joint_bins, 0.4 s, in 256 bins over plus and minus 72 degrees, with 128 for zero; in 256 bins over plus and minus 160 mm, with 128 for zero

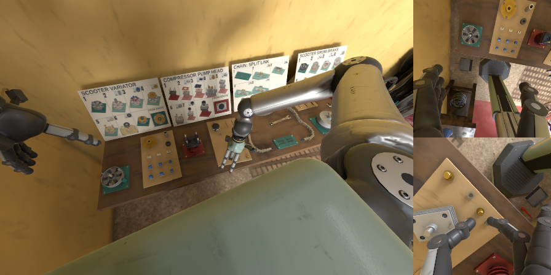R joints 87 58 -123 118 -58 -12 14, 369 -285 60, -6 6 -100, -66 75 9, 18, tips 0 -20 144, 23 99 133, 0 16 146, -23 99 133. L joints 152 45 -130 126 -73 37 -109, 415 249 421, 0 0 -100, 0 -100 0, 126, tips 0 76 145, 23 -74 147, 0 -74 147, -23 -74 147. Torso joints 867. Base. Head -23 57. Camera 119 -28 740, 50 -21 -84, -39 -92 0

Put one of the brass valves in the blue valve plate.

125 127 128 126 131 127 126 44 128 128 128 128 127 129 128 128 128 128 130 125 128 128 128 128 128 128 128 255 128 128 128 128 128 128 128 128 128 128 128 128 128 128 128 128 128 128
